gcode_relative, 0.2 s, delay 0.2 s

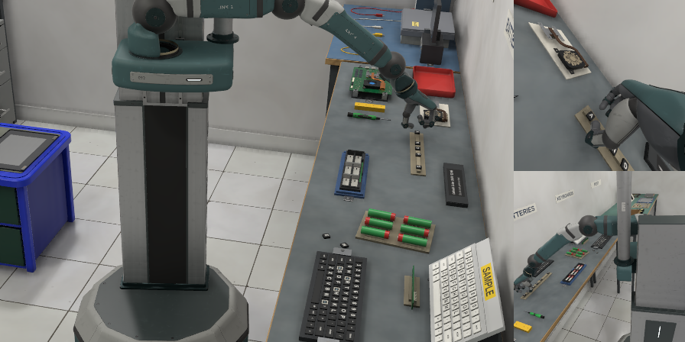R -49 753 28, -1 0 -100, -11 99 0, 15, tips 17 26 107, 18 68 108, 6 43 74. Base. Camera 1918 196 922, -88 4 -47, 2 100 4

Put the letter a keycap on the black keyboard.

G91 G1 X-3.2 Y1.2 Z-9.3 A0.8 B0.1 C0.0 S15.6
